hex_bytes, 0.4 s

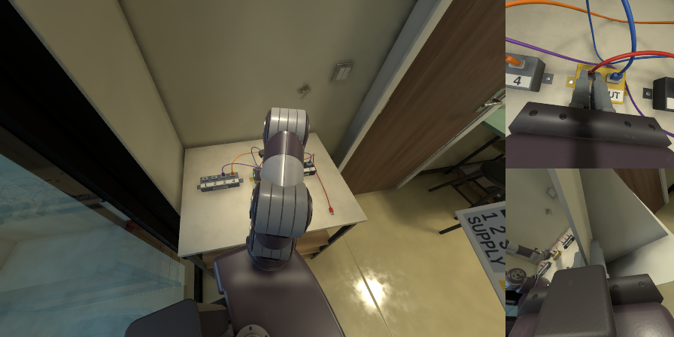R 585 410 -144, 10 22 97, 85 49 -20, 7. L 34 674 511, -20 72 67, 98 9 19, 10. Base. Head 70 52. Camera 743, 0 79 62, 100 0 0

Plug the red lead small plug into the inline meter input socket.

7FC7FD7F0800800800FFF7F27DF83373979875EFF4800802803800800
